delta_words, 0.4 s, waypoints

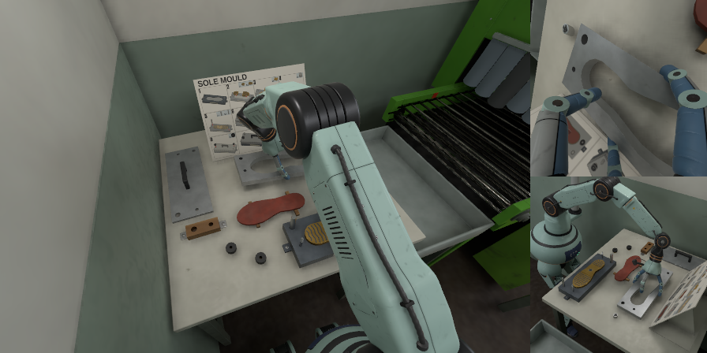R 79 626 616, 45 88 15, -84 47 -26, 110, tips 0 -36 147, 72 27 146, -70 27 147. Base. Head -19 50. Camera 1526, 0 76 65, 100 0 0

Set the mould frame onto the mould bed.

R left 1 up 14 tipaway 0 close 15t500500500i455489504m546486502 B500500500
